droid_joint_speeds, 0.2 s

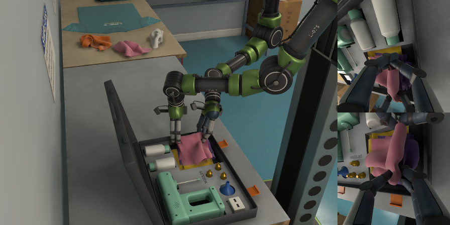R joints -27 -12 90 63 -49 75, 407 46 65, 34 32 -88, 8 -95 -31, 0, tips 0 -7 146, 12 6 147, -12 5 148. L joints -26 17 66 19 -83 96, 509 27 62, 7 36 -93, -30 -88 -37, 0, tips 0 -1 142, 12 2 146, -12 -12 145. Torso joints 782. Base. Camera 758 1035 884, -18 -81 -56, -98 21 0

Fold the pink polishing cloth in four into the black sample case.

[0.03, 0.00, -0.01, 0.02, -0.02, -0.04, 1.00, 0.000, 0.000, 0.000, 0.000, 0.000, 0.000, 0.000, 0.000, 0.000, -0.02, 0.03, -0.07, -0.01, 0.04, 0.01, 1.00, 0.000, 0.000, 0.000, 0.000, 0.000, 0.000, 0.000, 0.000, 0.000, 0.000, 0.000, 0.000, 0.00]
